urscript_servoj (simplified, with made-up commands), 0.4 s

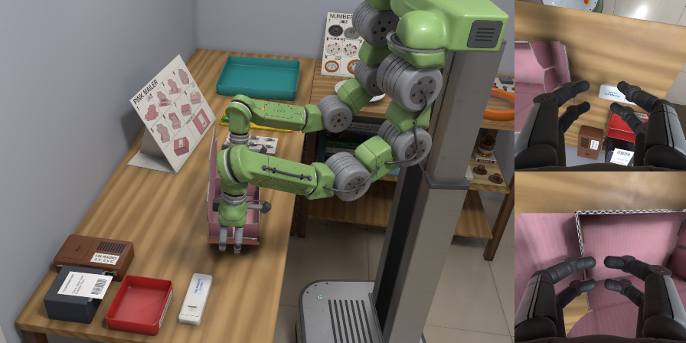R joints -11 -8 39 73 148 123 63, 480 -68 62, 4 20 -98, 2 98 20, 9, tips 18 -13 131, 18 13 131, -18 13 131, -18 -13 131. L joints 21 -8 60 63 124 153 7, 485 315 169, 5 -13 -99, 3 99 -13, 39, tips 18 32 146, 18 -23 145, -18 -23 145, -18 24 145. Torso joints 757. Base. Camera 454 1321 1070, -2 -82 -57, -100 1 3
right: servoj([-0.1993, -0.1389, 0.6727, 1.2739, 2.5914, 2.1381, 1.0933])
right: rq_move(236)
right: set_thumb([0.018, -0.013, 0.131])
right: set_index([0.018, 0.013, 0.131])
right: set_middle([-0.018, 0.013, 0.131])
right: set_ring([-0.018, -0.013, 0.131])
left: servoj([0.3615, -0.1460, 1.0461, 1.1079, 2.1714, 2.6694, 0.1206])
left: rq_move(175)
left: set_thumb([0.018, 0.032, 0.146])
left: set_index([0.018, -0.023, 0.145])
left: set_middle([-0.018, -0.023, 0.145])
left: set_ring([-0.018, 0.024, 0.145])
set_torso([0.757])
set_base([0.000, 0.000, 0.0000])

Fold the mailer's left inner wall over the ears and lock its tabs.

right: servoj([-0.1889, -0.1264, 0.6465, 1.2532, 2.6230, 2.1121, 1.0935])
right: rq_move(226)
right: set_thumb([0.019, -0.017, 0.134])
right: set_index([0.018, 0.013, 0.130])
right: set_ring([-0.018, -0.024, 0.137])
left: servoj([0.3720, -0.1132, 0.9503, 1.1350, 2.2271, 2.5640, 0.1811])
left: rq_move(158)
left: set_thumb([0.018, 0.032, 0.147])
left: set_index([0.018, -0.032, 0.147])
left: set_middle([-0.018, -0.032, 0.147])
left: set_ring([-0.018, 0.032, 0.147])
